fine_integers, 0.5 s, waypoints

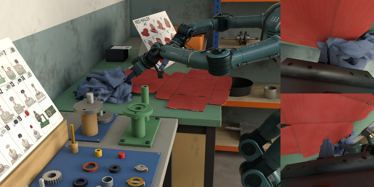R 600 20 72, 47 45 -76, -40 87 28, 0. L 729 160 52, 72 -12 -68, 16 99 -1, 5. Base. Camera 310 1572 523, 23 -91 -34, -97 -24 -3
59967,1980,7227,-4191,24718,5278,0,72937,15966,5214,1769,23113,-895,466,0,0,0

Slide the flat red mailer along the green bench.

66631,6489,5466,-3625,22754,6987,17,72946,15934,5287,1802,23101,-916,0,-9,-3,-3
